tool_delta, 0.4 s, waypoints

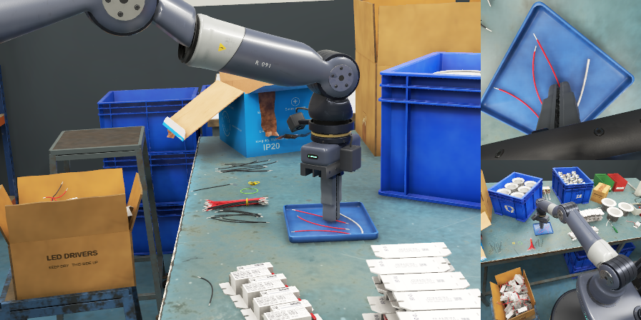R 130 385 1076, -1 100 0, 60 0 80, 2. Camera 403, -1 26 97, 100 4 0

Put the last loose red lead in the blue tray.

R500500496500500500512
